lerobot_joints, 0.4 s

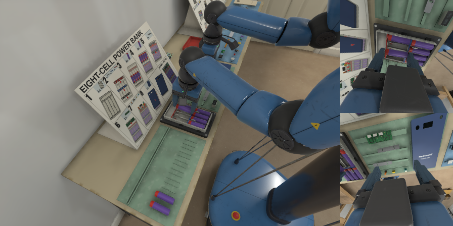R joints 0 -3 100 0 -98 0, 421 -217 104, 0 0 -100, 0 -100 0, 94. L joints -33 8 81 -4 -83 -58, 447 -4 68, 11 0 -99, -99 1 -11, 64. Torso joints 845. Base. Camera 270 422 626, 30 -53 -79, -91 -42 -7
{"right_j1.pos": 0.1, "right_j2.pos": -2.5, "right_j3.pos": 100.1, "right_j4.pos": 0.0, "right_j5.pos": -97.6, "right_j6.pos": -0.1, "right_grip.pos": 100, "left_j1.pos": -32.8, "left_j2.pos": 8.2, "left_j3.pos": 80.8, "left_j4.pos": -3.6, "left_j5.pos": -83.4, "left_j6.pos": -57.7, "left_grip.pos": 68, "t1.pos": 845.0, "forward.pos": 0.0, "left.pos": 0.0, "turn_left.pos": 0.0}

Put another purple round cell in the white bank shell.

{"right_j1.pos": 0.1, "right_j2.pos": -2.6, "right_j3.pos": 100.1, "right_j4.pos": 0.0, "right_j5.pos": -97.6, "right_j6.pos": -0.1, "right_grip.pos": 100, "left_j1.pos": -33.8, "left_j2.pos": 9.3, "left_j3.pos": 78.5, "left_j4.pos": -3.9, "left_j5.pos": -82.1, "left_j6.pos": -56.3, "left_grip.pos": 58, "t1.pos": 845.0, "forward.pos": 0.1, "left.pos": 0.1, "turn_left.pos": 0.0}
